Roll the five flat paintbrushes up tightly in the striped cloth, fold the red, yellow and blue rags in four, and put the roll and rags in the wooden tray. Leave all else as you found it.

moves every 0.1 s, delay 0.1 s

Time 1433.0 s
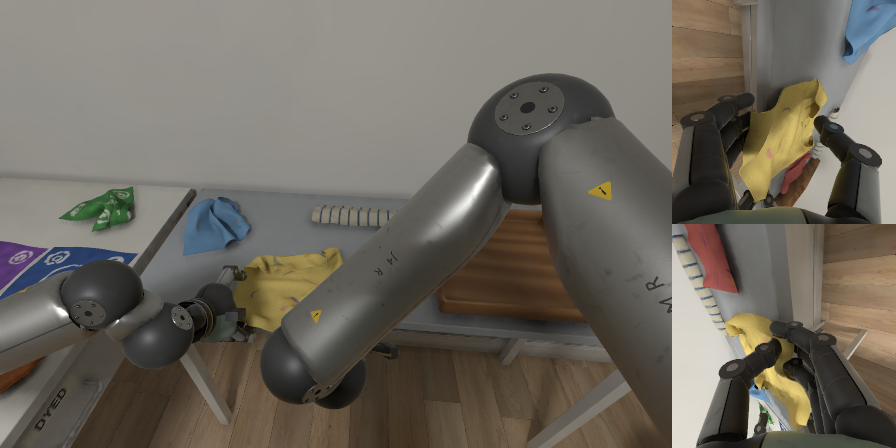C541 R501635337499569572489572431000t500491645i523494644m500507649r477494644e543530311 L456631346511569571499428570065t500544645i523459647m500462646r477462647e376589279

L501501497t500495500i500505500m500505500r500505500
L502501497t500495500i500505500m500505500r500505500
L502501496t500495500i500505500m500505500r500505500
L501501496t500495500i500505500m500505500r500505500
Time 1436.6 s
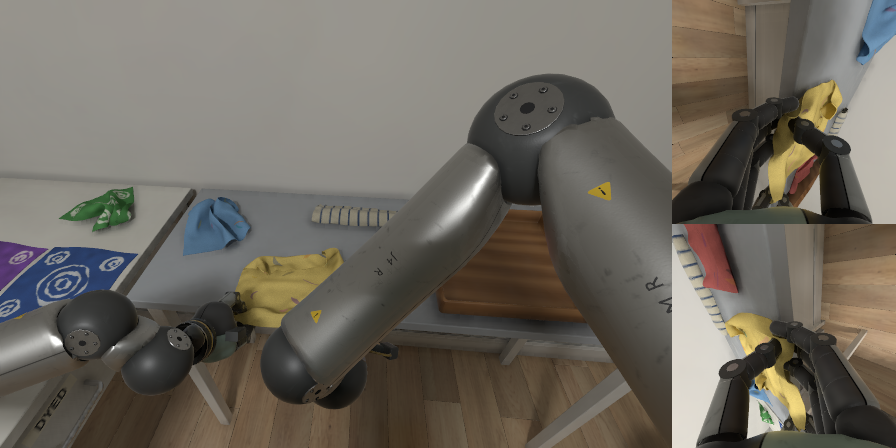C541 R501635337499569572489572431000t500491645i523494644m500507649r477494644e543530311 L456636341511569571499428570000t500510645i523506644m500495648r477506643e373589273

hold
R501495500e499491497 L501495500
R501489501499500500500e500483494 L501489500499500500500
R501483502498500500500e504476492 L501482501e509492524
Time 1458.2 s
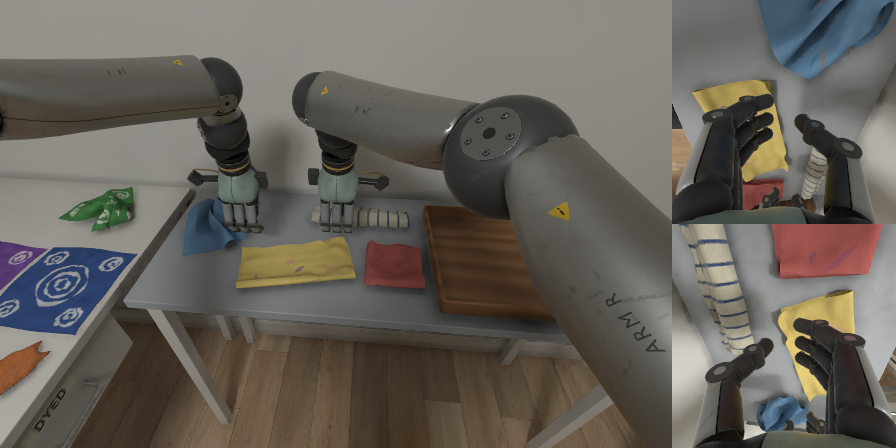C541 R502615388501599515493515401025t500478645i523520647m500520647r477520647e538534310 L456615388501599516507484598023t500522645i523480647m500480646r477480647e416526315

R503499497 L501499498500502500500t500502500i500499500m500498500r500498500
R506498495 L503499497500504500500t500505500i500495500m500495500r500495500
R510496493501500501500 L505500496499507501500t500508500i500492500m500492500r500492500
R514495491 L507500495499510501500t500511500i500489500m500490500r500490500
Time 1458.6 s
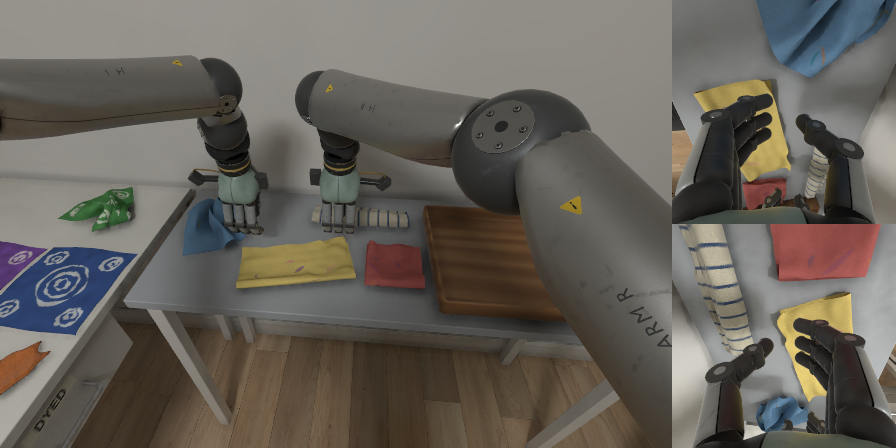C541 R503615387501599515493515401025t500478645i523520647m500520647r477520647e540533310 L457615387501599516511484598029t500524645i523477647m500477646r477477647e416526315

R517495490501500501500 L509501494499513501500t500512500i500489500m500489500r500489500
R518495489 L510501494498515502500t500512500i500488500m500488500r500488500
R517494489501500501500 L510501494498516502500t500512500i500488500m500488500r500488500
R518493488 L510501494499516501500t500513500i500488500m500488500r500488500
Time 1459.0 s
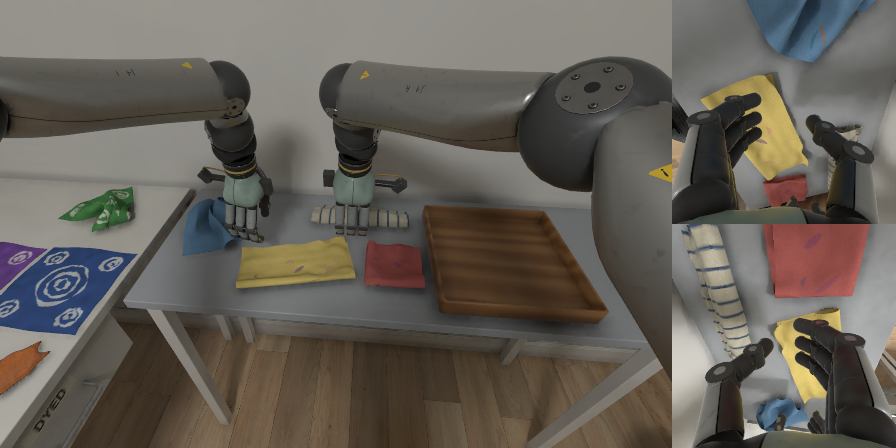C541 R510613384500599517492516402025t500478645i523520647m500520647r477520647e553528311 L460616386502599513531487594055t500537645i523464647m500464646r477464647e418525316

R519494488500500502500 L510501493499516501500t500513500i500488500m500488500r500488500
R518494488 L509501493498516502500t500513500i500489500m500488500r500488500
R518494489500500501500 L510501494498515502500t500512499i500489499m500488500r500489499
R518494489501500501500 L510502494498515501500t500512499i500489499m500488500r500489499
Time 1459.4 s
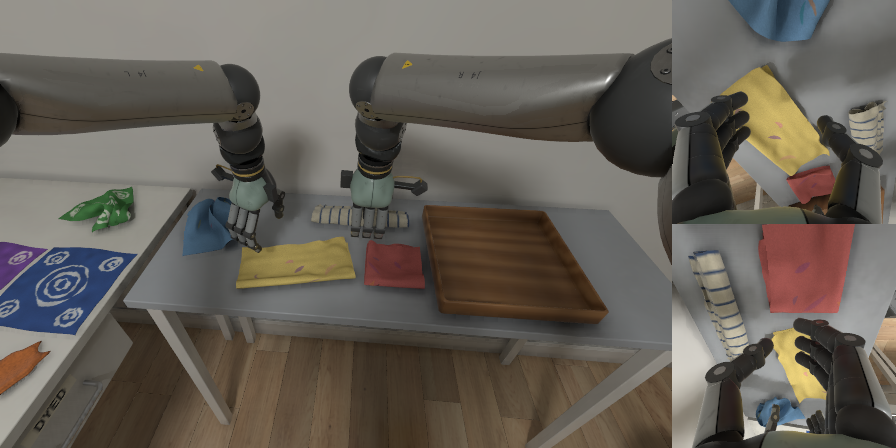C541 R518611380498598517492517402025t500478645i523520647m500520647r477520647e566524311 L464617383503599510553490584084t500551645i523450647m500450647r477449647e421524316

R519494489 L510502494499516501500t500513500i500488500m500489500r500489500
R518494488501500501500 L510502493499516502500t500512500i500489500m500490500r500489500
R517495488 L510501493498515502500t500509500
R518497488501500500500 L509501494498515501500
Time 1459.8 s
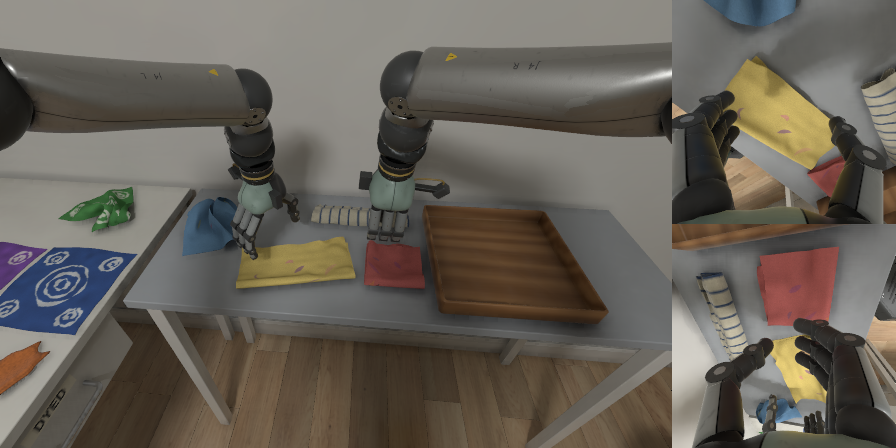C541 R525608375496598519492519402025t500478645i523520647m500520647r477520647e577521308 L468618381502600507572493569111t500565645i523436647m500436647r477436647e424524317

R518497488501500500500 L509502494498516501500t500502500e510504504
R517497487501500500500 L509502494499515502500e510505504
R517497487502500500500 L510502494499515502500e512502503
R516497487 L510501493498515501500
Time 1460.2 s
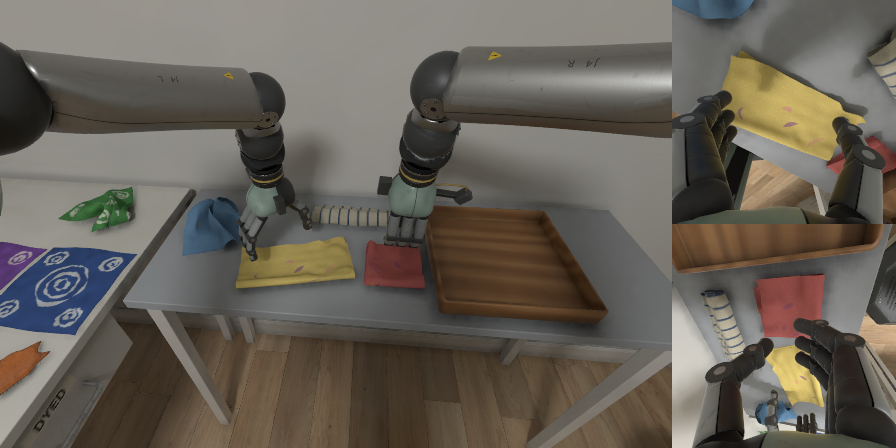C541 R533608371496598521492520402025t500478645i523520647m500520647r477520647e587519305 L472619379502600504586496551116t500568645i523434647m500434647r477434647e427524318

R517497487501500500500 L509500493498516501500
R517497488502500500500 L509501494498516501500
R516497488 L509502494499515502500
R516497487501500499500 L508504494499515502500
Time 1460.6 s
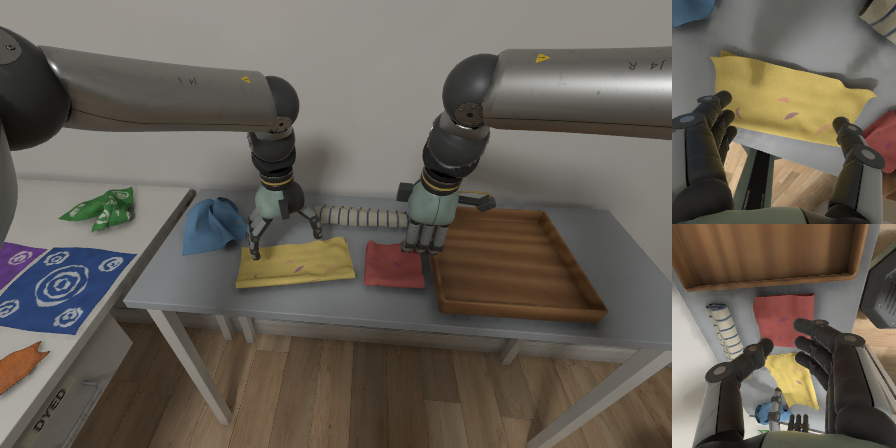C541 R540606366496597524491523403025t500478645i523520647m500520647r477520647e597518301 L476620377501600501596499529116t500568645i523434647m500434647r477434647e432523318

R517497487501500499500 L507509495499513501500
R517497487502500500500 L506514496499509500500e506514506
R515497489 L504519497499505500500e503519507
R512497490501500500500 L501521498e503517506
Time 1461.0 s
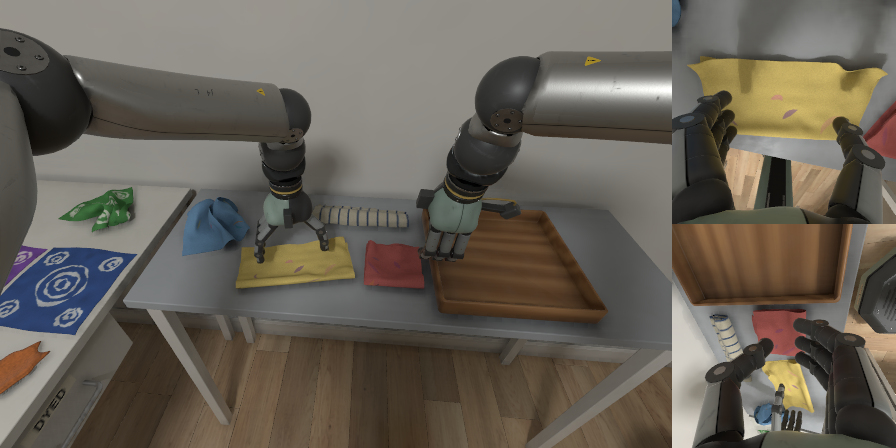C541 R548605361497597526492525404025t500478645i523520647m500520647r477520647e605518296 L479625375499600500599501512116t500568645i523434647m500434647r477434647e435525320

R508498493 L500515499e503512504
R505499495 L500509499
L500503499
hold
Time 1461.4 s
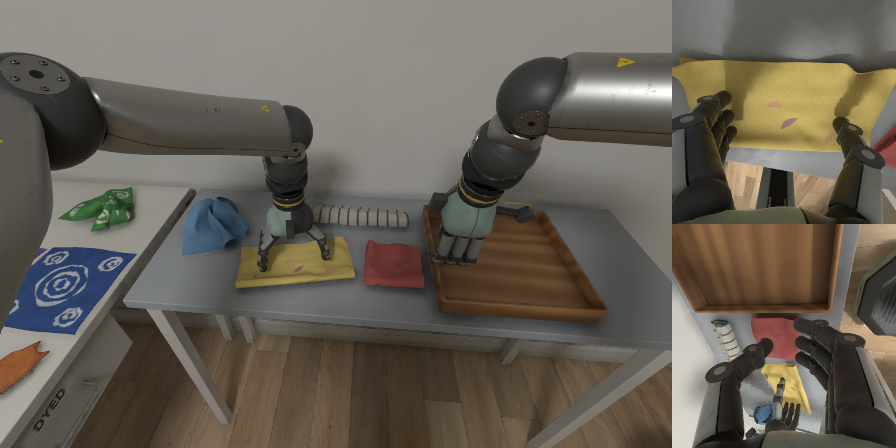C541 R551605359497596526492526404025t500478645i523520647m500520647r477520647e609518293 L480631375499600499599501512116t500568645i523434647m500434647r477434647e435530321

R500499499
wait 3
R499498500 L499500499
R498498501 L498500500
R498499500
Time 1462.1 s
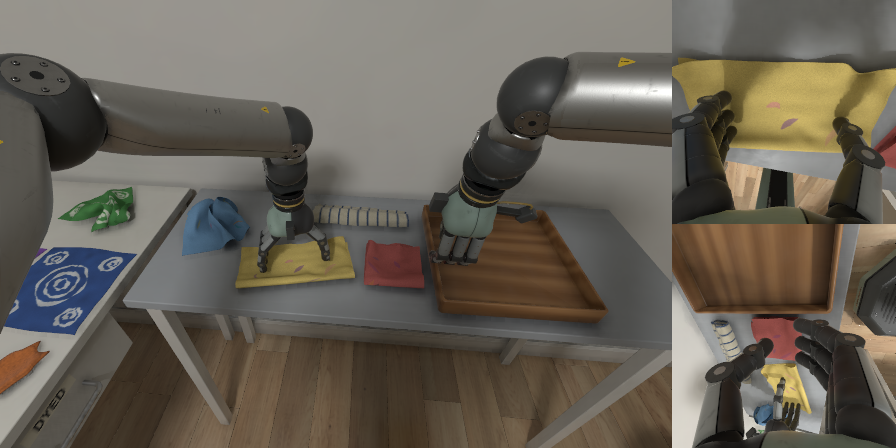C541 R551605359497596526492526404025t500478645i523520647m500520647r477520647e609518293 L480631375499600500599501512116t500568645i523434647m500434647r477434647e435530321

hold
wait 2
R499499499
L499500499
L499501499
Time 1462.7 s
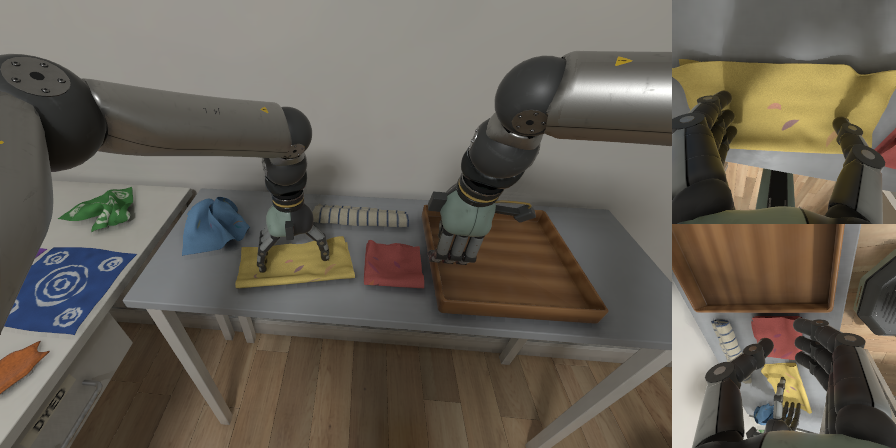C541 R551605359497596526492526404025t500478645i523520647m500520647r477520647e609518293 L479631375499600499599501512116t500568645i523434647m500434647r477434647e435530321

L499502498
hold
L500501499
L500501499
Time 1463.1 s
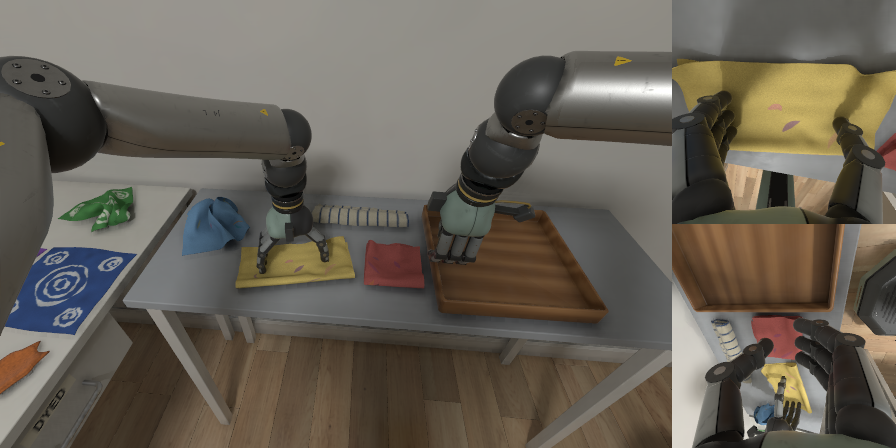C541 R551605359497596526492526404025t500478645i523520647m500520647r477520647e609518293 L479632375499600499599501512116t500568645i523434647m500434647r477434647e435530321

L500501499
L500501499
L499501499
hold
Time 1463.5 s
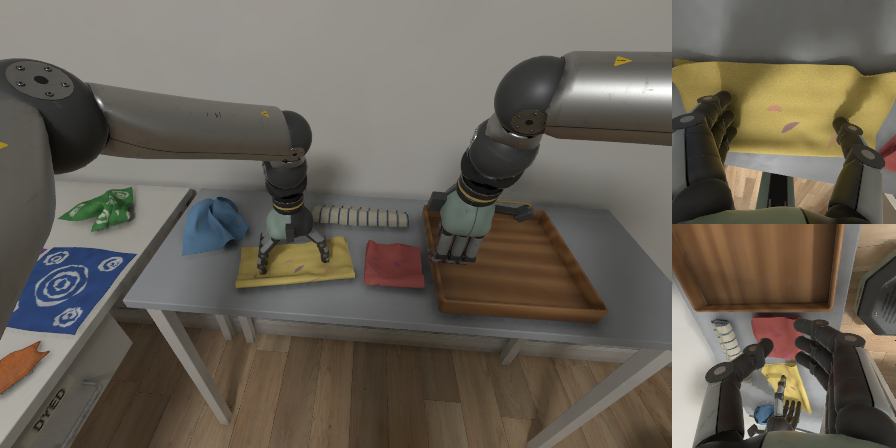C541 R551605359497596526492526404025t500478645i523520647m500520647r477520647e609518293 L479633375499600499599501512116t500568645i523434647m500434647r477434647e435531322

Lt500499500
hold
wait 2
L499500498500498500500
L499501497500494500500
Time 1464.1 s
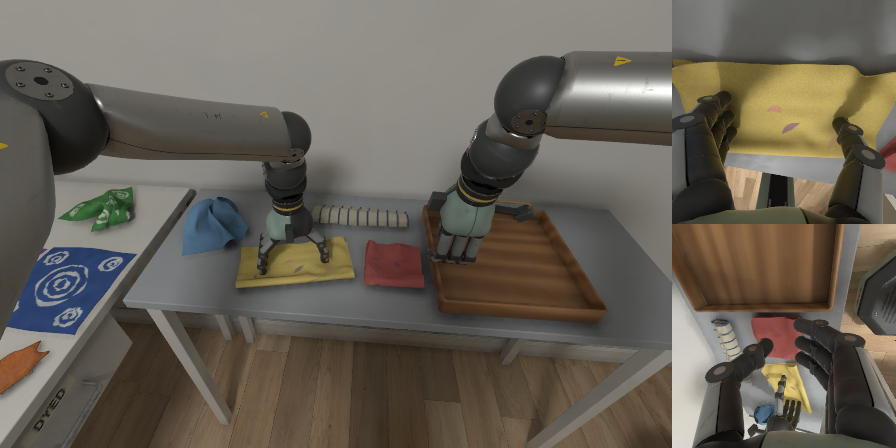C541 R551605359497596526492526404025t500478645i523520647m500520647r477520647e609518293 L479633375499600500599501512116t500568645i523434647m500434647r477434647e435531322

L498501497500490500500
L498500497501487501500
L498500496501486501500t500499500
L498501496500485500500
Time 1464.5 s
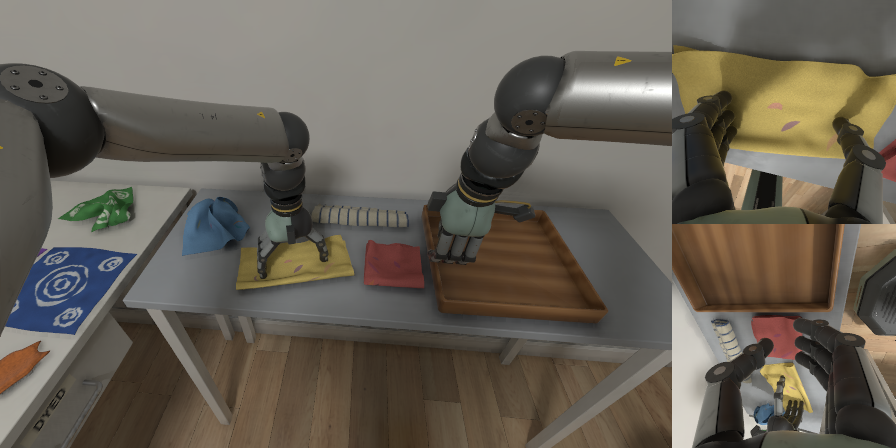C541 R551605359497596526492526404025t500478645i523520647m500520647r477520647e609518293 L479633374499600500597501525116t500568645i523434647m500434647r477434647e434532322

L498501496500485500500
L499501496500486501500
L500501495500486500500
L501501495500486500500t500498501
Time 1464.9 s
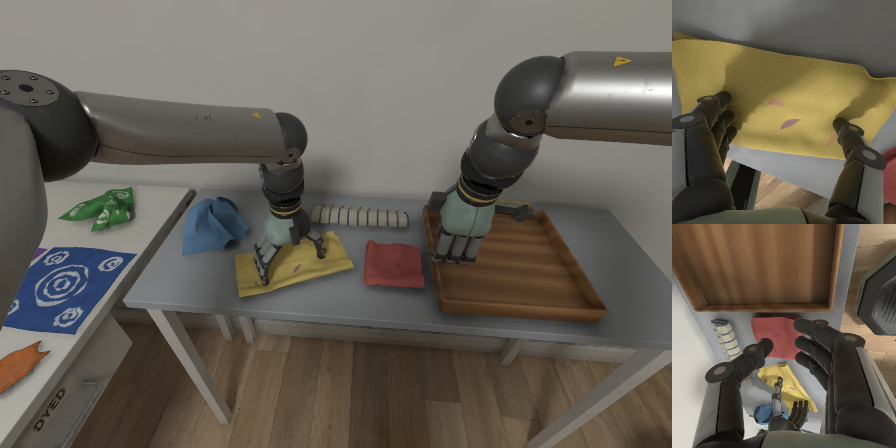C541 R551605359497596526492526404025t500478645i523520647m500520647r477520647e609518293 L478633373499600500589501545116t500568644i523434647m500434647r477434647e432533322

L501501496500486501500
L502501496500486500500
L503501495500485500500
L503501495499485500500
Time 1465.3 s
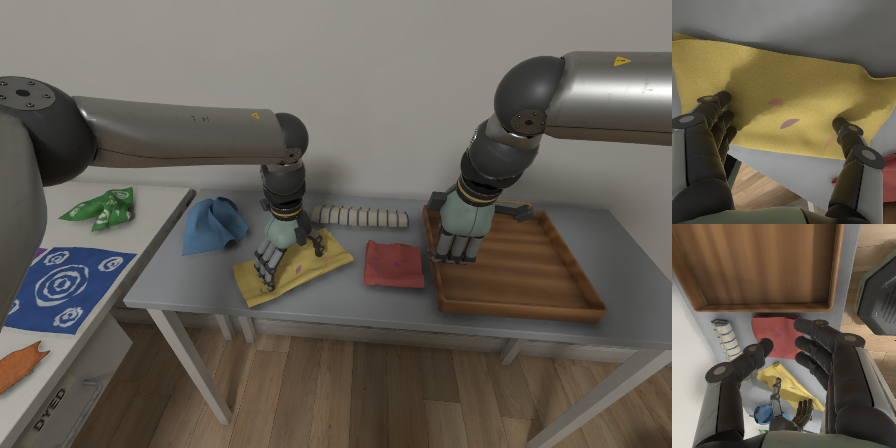C541 R551605359497596526492526404025t500478645i523520647m500520647r477520647e609518293 L479633372500600500578500563116t500568645i523434647m500434647r477434646e430535322

L505501495499486500500
L505501495500486501500
L506501495500486501500
L507501495500485500500
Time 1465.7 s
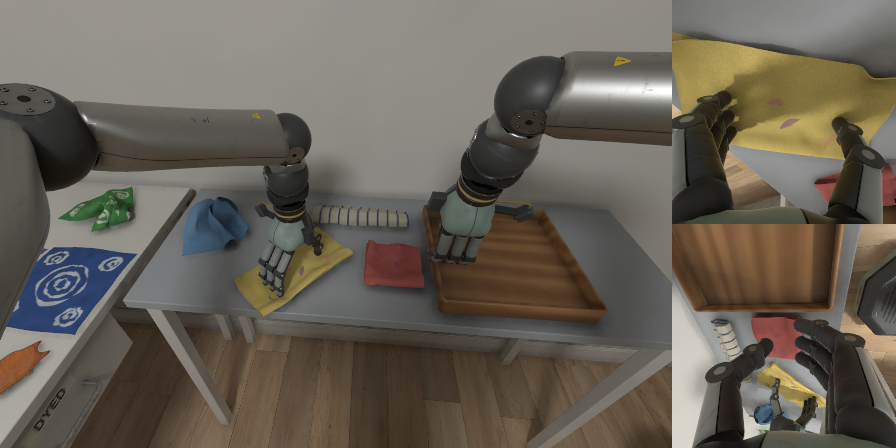C541 R551605359497596526492526404025t500478645i523520647m500520647r477520647e609518293 L481633370500600500562500578115t500567645i523434647m500434647r477434646e430536322

L508501495500485500500
L509501495500486500500
L510501495500486500500
L512501494499486500500
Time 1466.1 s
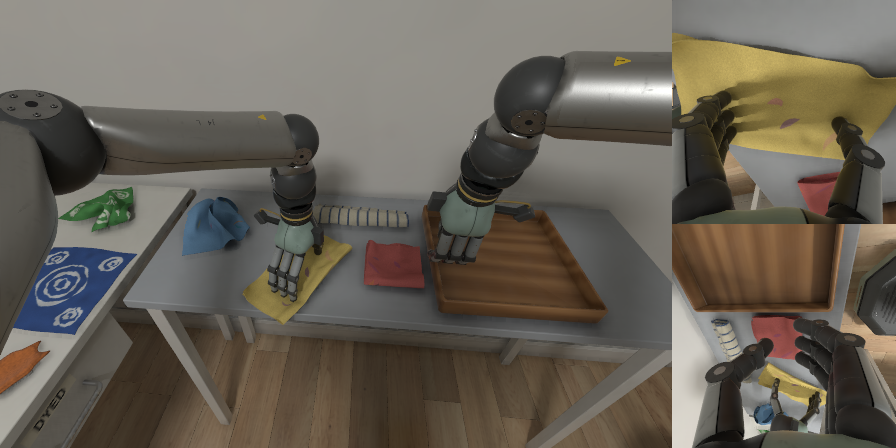C541 R551605359497596526492526404025t500478645i523520647m500520647r477520647e609518293 L484633368500600500544500590115t500567645i523434647m500434647r477434646e431538323

L512501494500486500500
L513501494500486500500
L513501494500486500500t500500499
L513501494500486500500t500501500
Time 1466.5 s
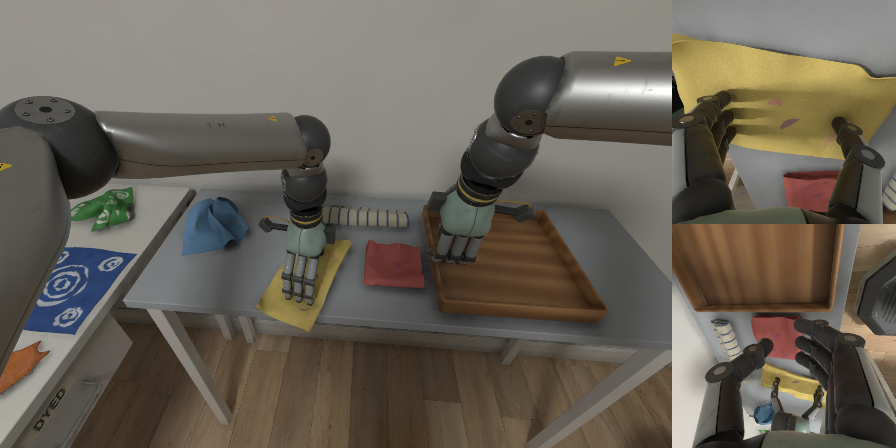C541 R551605359497596526492526404025t500478645i523520647m500520647r477520647e609518293 L489633367500600500523500597115t500567645i523434647m500434647r477434646e434540324

L514501494500486500500t500501500
L513501495500487500500t500500501
L510501496500490500500t500499500
L506501497500494500500
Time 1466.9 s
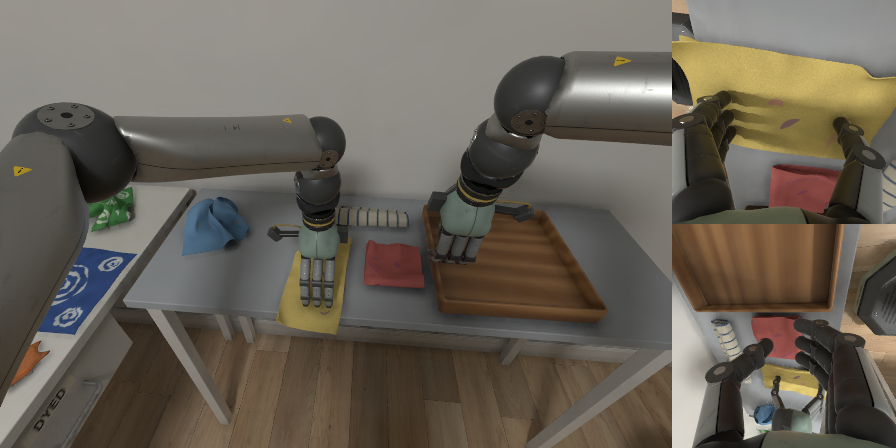C541 R551605359497596526492526404025t500478645i523520647m500520647r477520647e609518293 L495633365500600499503501600117t500569645i523434647m500434647r477434646e437541324

L503501498
Lr500501501
Lt500498501
hold
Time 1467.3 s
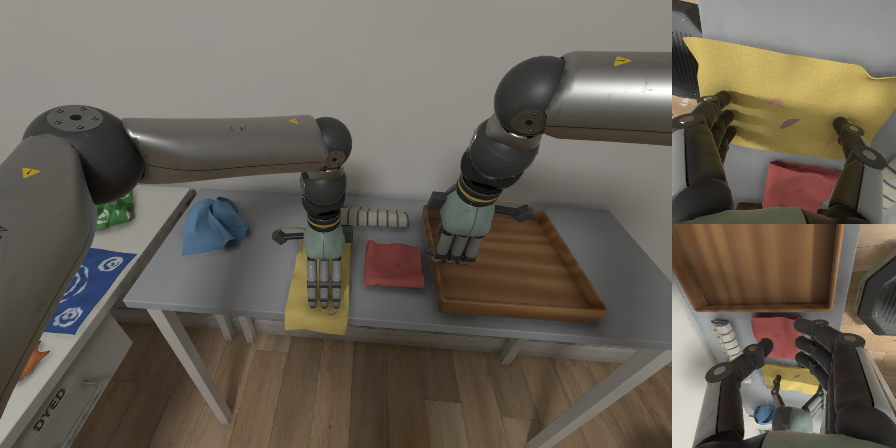C541 R551605359497596526492526404025t500478645i523520647m500520647r477520647e609518293 L496633364500600499497501600117t500568644i523434647m500434647r477434646e439542324

hold
Lr500501500
hold
L500500499t500497500i500503500m500502500r500502500
L500497499t500494500i500506500m500506500r500505500
L500491499t500491500i500509500m500509500r500508500e501489498
L499482499t500489500i500510500m500510500r500510500e504481497
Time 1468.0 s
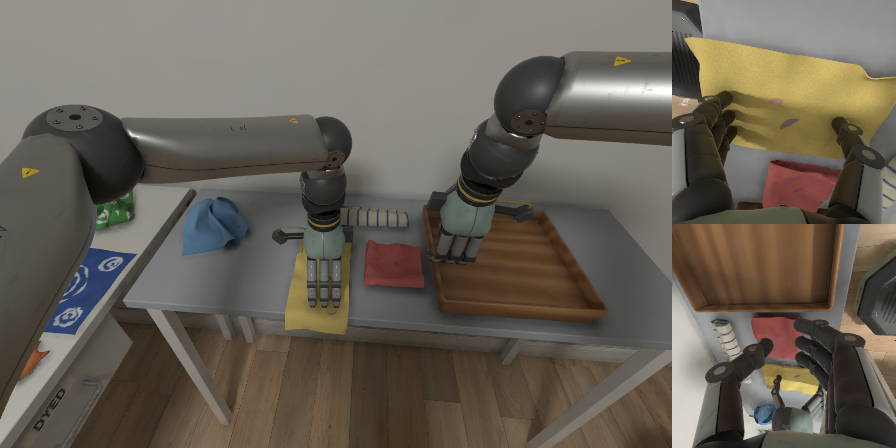C541 R551605359497596526492526404025t500478645i523520647m500520647r477520647e609518293 L496633364500600499497501600111t500566645i523437647m500436647r477436647e439542324

L499477497502500500500i500505500m500505500r500510500e500476495
L498479490505501499500t500494500i500505500m500505500r500505500e491475493
L496484484509503499500i500501500m500501500r500499500e482475491
L493490479513503500500t500500501i500504500m500504500r500502500e480479491
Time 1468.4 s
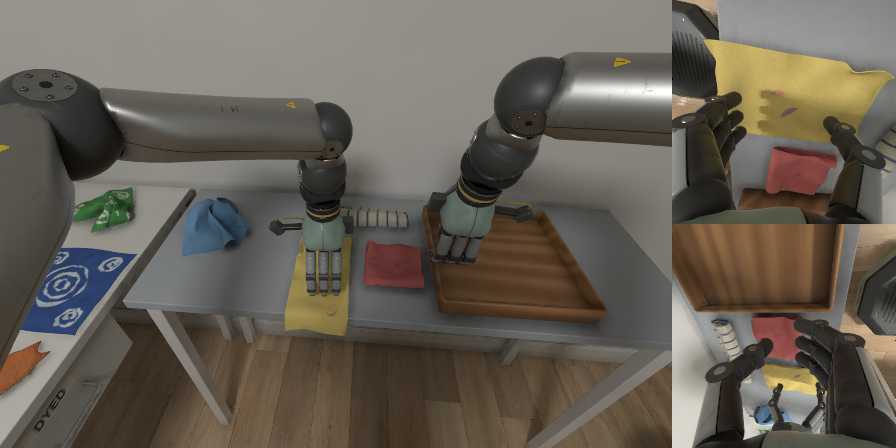C541 R551605359497596526492526404025t500478645i523520647m500520647r477520647e609518293 L496625363500600503498497600093t500556645i523445647m500445647r477447647e437532322

L493494476515504499500t500503500i500502500m500502500e479485492
L494495474515504499500t500499500i500502500m500503500
L495496476515504499500i500501500m500501500r500501500
L495498477516504499500t500492500i500504500m500504500r500503500
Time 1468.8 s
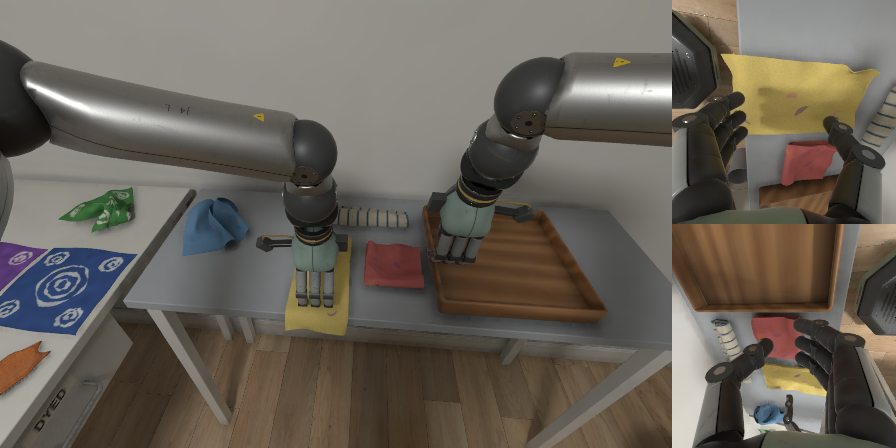C541 R551605359497596526492526404025t500478645i523520647m500520647r477520647e609518293 L494622354501597524503476597091t500556645i523448647m500448647r477448647e428524318

L495501478516503499500t500499500i500501500m500501500r500501500
L497505481516501499500t500498500i500501500m500502500r500501500
L498508483516500499500t500501499i500499500m500499500r500499500
L498509485516500499500e530499504
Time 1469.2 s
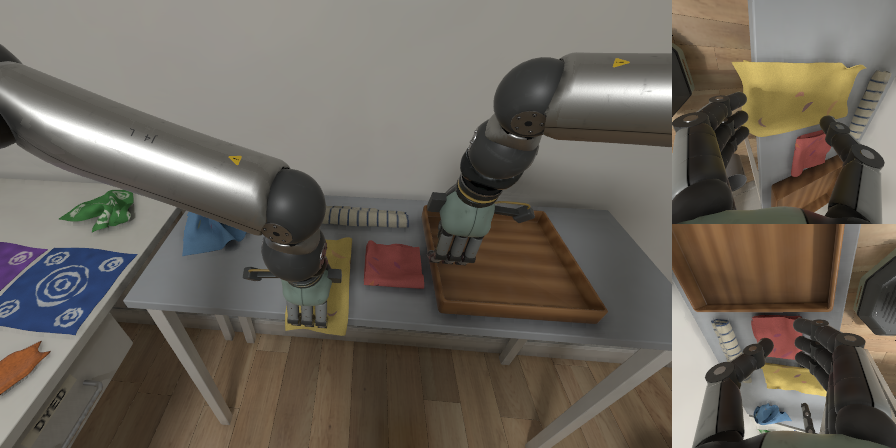C541 R551605359497596526492526404025t500478645i523520647m500520647r477520647e609518294 L493622346504588547506453588085t500553645i523450646m500450647r477450647e427523317

L499509485517500499500e545494503
L498509486517500499500i500499500e559495501
L498512489514500499500e566499497
L499520494508500499500e551508498
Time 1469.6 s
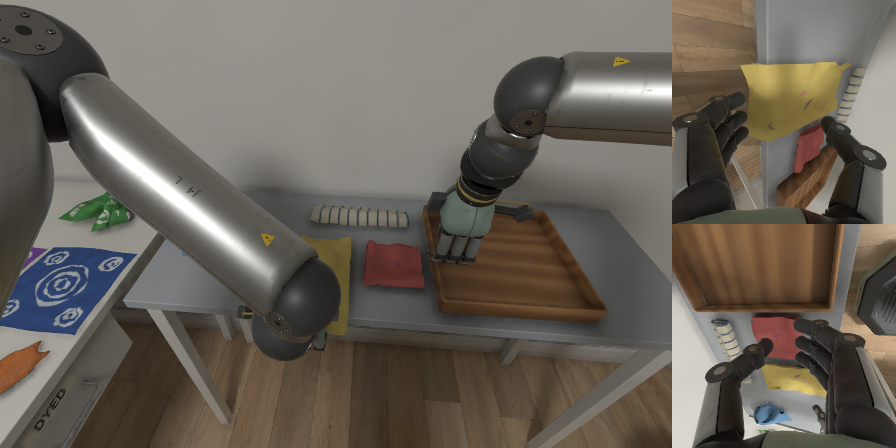C541 R551605359497596526492526404025t500478645i523520647m500520647r477520647e609518293 L492626340505574567506433574086t500553645i523450646m500449647r477449647e446521319

L500528500e526520504
L500530508e504525509
L500524514e489523510
L500514518e476516509
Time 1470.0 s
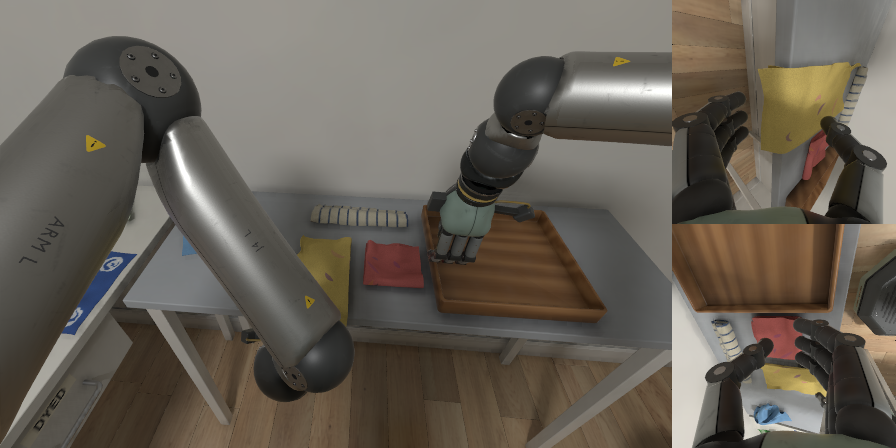C541 R551605359497596526492526404025t500478645i523520647m500520647r477520647e608518294 L492637340506569572505428569086t500553645i523449647m500449647r477449647e460528320

L501505519e473509506
L501500515e476505504
L501499508e483505503
hold
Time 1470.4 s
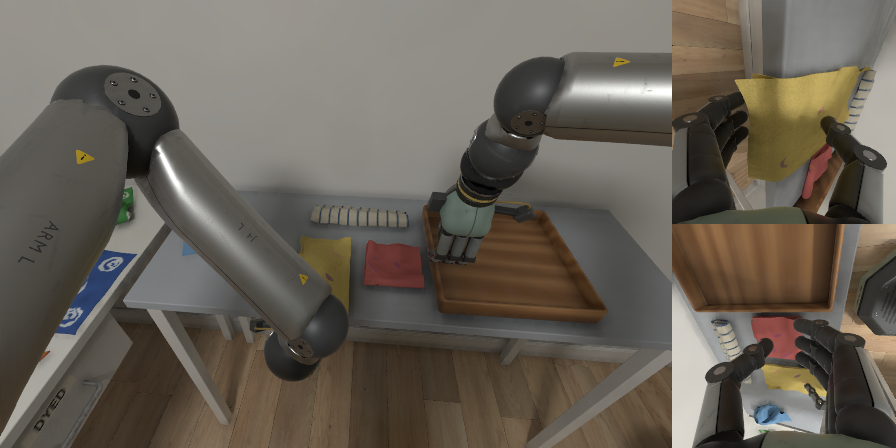C541 R551605359497596526492526404025t500478645i523520647m500520647r477520647e609518293 L493641348505569572505428569086t500553645i523449647m500449647r477449647e451532322

L500499500
hold
hold
L499497498
L498495497
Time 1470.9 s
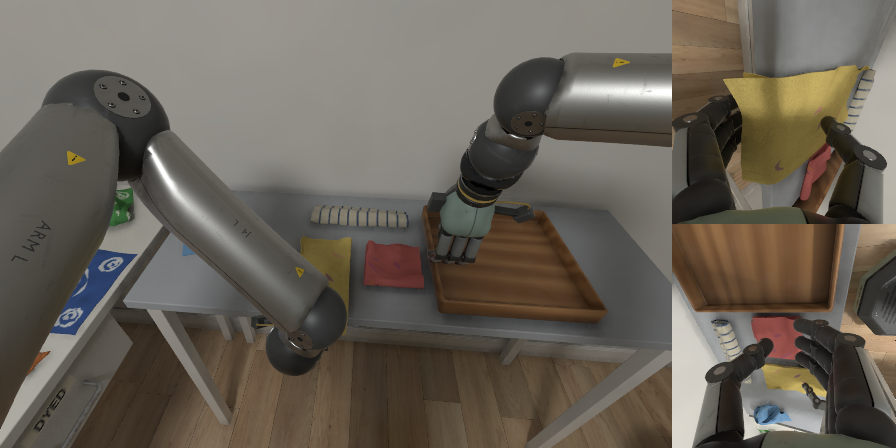C541 R551605359497596526492526404025t500478645i523520647m500520647r477520647e609518293 L493641349506569572505428569086t500553645i523449647m500449647r477449647e449533323

L498490495
L499486494
L499482494
L498481493499499500500
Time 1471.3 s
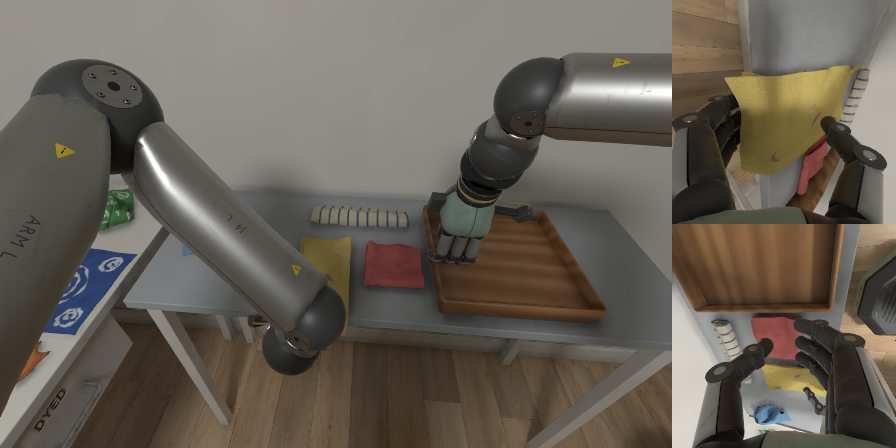C541 R551605359497596526492526404025t500478645i523520647m500520647r477520647e609518293 L493638348506569572505428569086t500553645i523449647m500449647r477449647e449530322

L499482493
L499484493500500500500
L499488494
L499493496
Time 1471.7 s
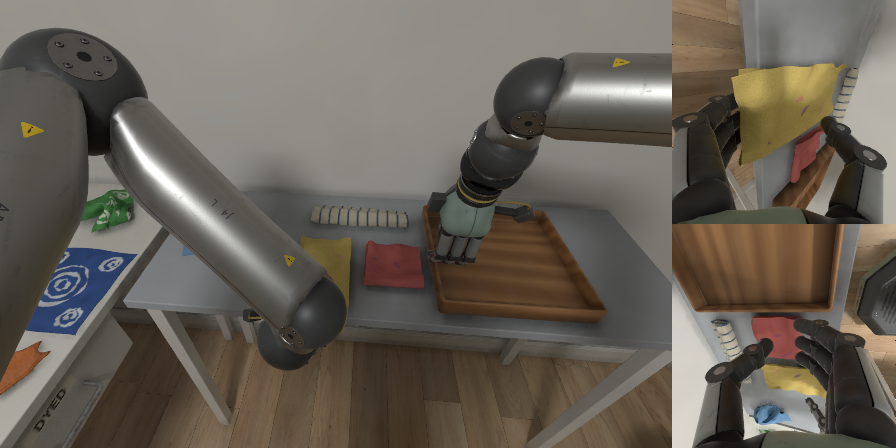C541 R551605359497596526492526404025t500478645i523520647m500520647r477520647e609518294 L492630345506570571505428570086t500553645i523449647m500449647r477449647e448524320

hold
hold
hold
L500499499
Lt500496500i500504500m500504500r500503500
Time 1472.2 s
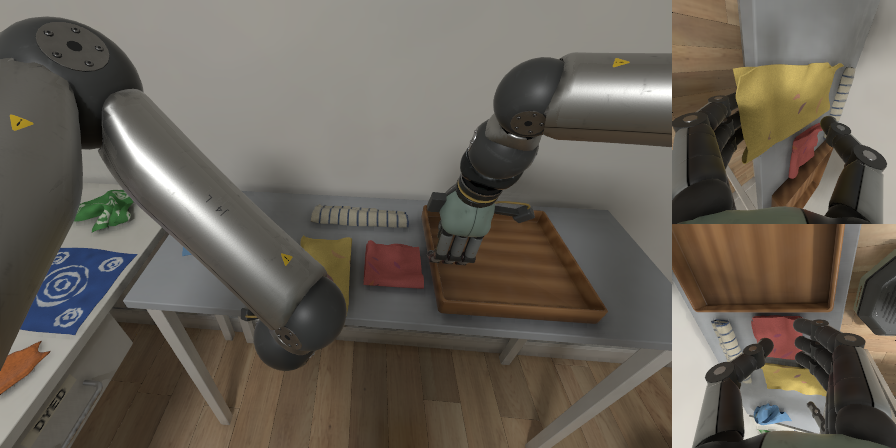C541 R551605359497596526492526404025t500478645i523520647m500520647r477520647e609518294 L492629345506570572505428569086t500553645i523449647m500449647r477449647e448523320

L499500498t500492500i500507500m500507500r500507500
L499501497t500489500i500510500m500510500r500510500
L499502497t500490500i500511500m500511500r500511500
L500501497t500493500i500512500m500511500r500511500
L500501497t500494500i500512500m500512500r500512500
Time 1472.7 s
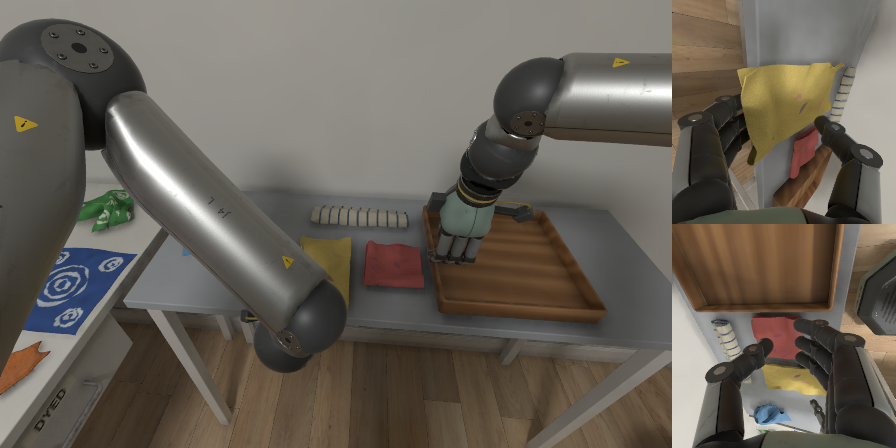C541 R551605359497596526492526404025t500478645i523520647m500520647r477520647e609518294 L492629344506570572505428569067t500544645i523459646m500459647r477458647e449523320

L499501497t500493500i500512500m500512500r500512500
L499501497t500491500i500512500m500512500r500512500
L499501497t500489500i500512500m500512500r500512500
L499502497t500488500i500512500m500512500r500512500
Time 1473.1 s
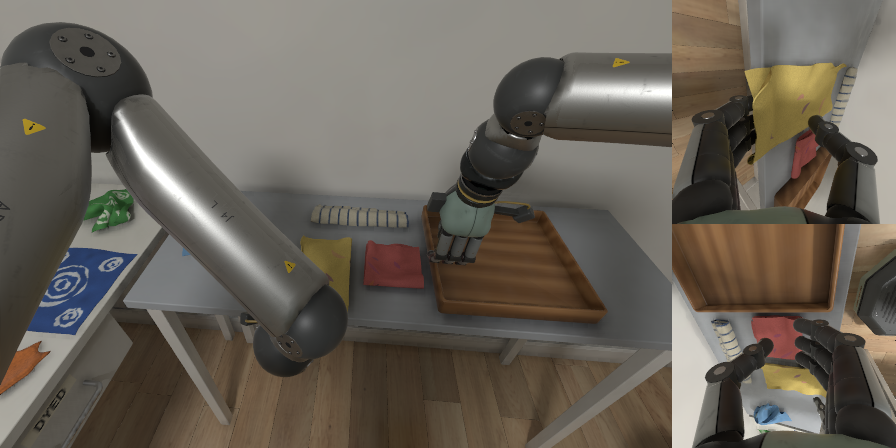C541 R551605359497596526492526404025t500478645i523520647m500520647r477520647e609518294 L492630343506570572505428569046t500537645i523473647m500473647r477472647e450524320

L499502497t500488500i500512500m500512500r500512500
L500502497t500488500i500505500m500505500r500506500
L500501497t500488500i500505500m500505500r500506500
L499501497t500496500i500501500m500501500r500502500
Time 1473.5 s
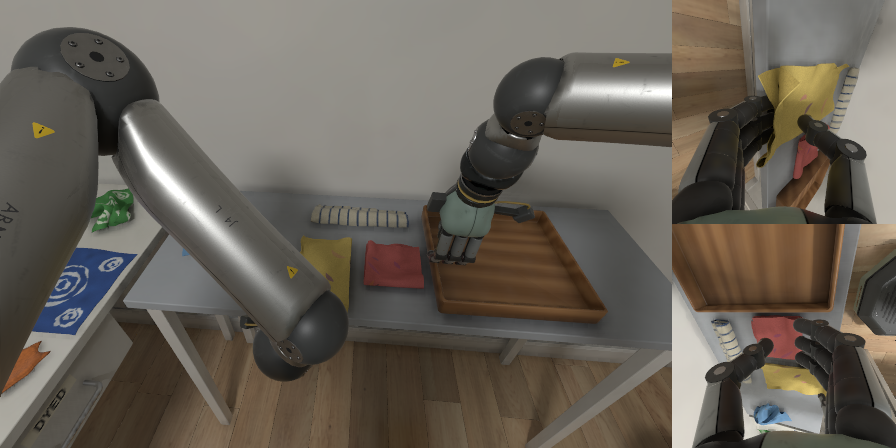C541 R551605359497596526492526404025t500478645i523520647m500520647r477520647e609518294 L492631343506570572505428569020t500524645i523486647m500486647r477485647e451525320

L499502496t500498499i500505499m500505499r500505499e505499499
L499502496t500499500i500502500m500502500r500502500e508496497
Re498498500 L499501497t500496500i500501500m500501500r500501500e508495497
L499501497e508495497
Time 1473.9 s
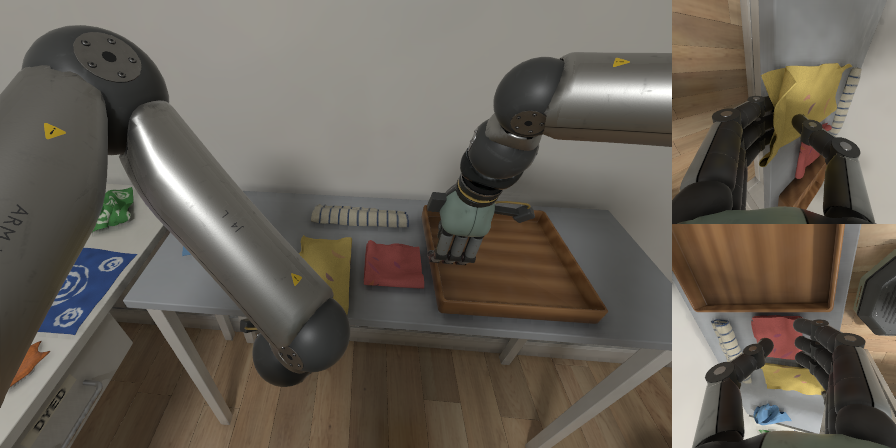C541 R551605359497596526492526404025t500478645i523520647m500520647r477520647e609518293 L492632341506570572505428569011t500518644i523489646m500489646r477489647e454524320

L499501497t500496500e506498498
L499502497t500497499i500503499m500503499r500503499e504500499
L499502496t500500501i500499500m500499500r500499500e503502500
L499501496t500499500i500499500m500499500r500499500
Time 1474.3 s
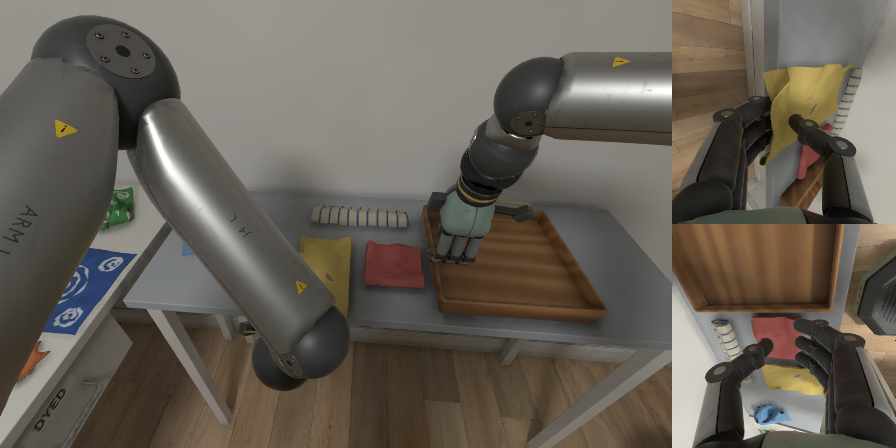C541 R551605359497596526492526404025t500478645i523520647m500520647r477520647e608517293 L492633341506570572505428569007t500514644i523489646m500489647r477489647e457523319

L499502496r500499500
L500502497t500499500
L500501497
L499501497
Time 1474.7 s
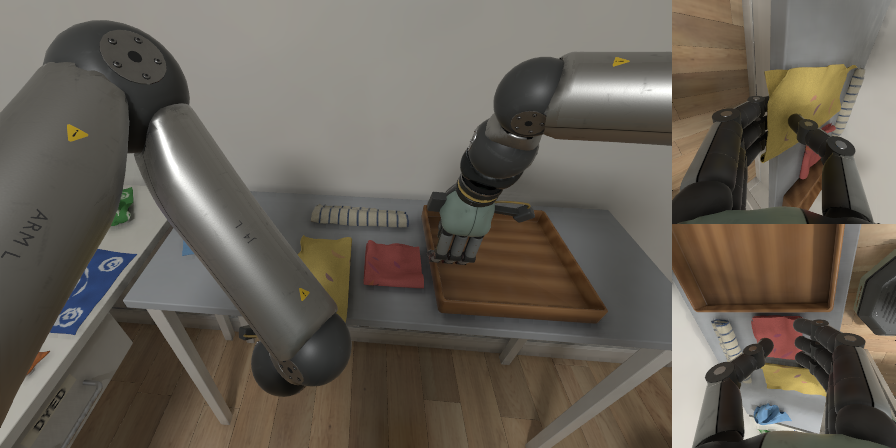C541 R551605359497596526492526404025t500478645i523520647m500520647r477520647e608517293 L492634340506570572505428570008t500514645i523488647m500488647r477489646e459524319

L499502496
hold
L499501497
hold
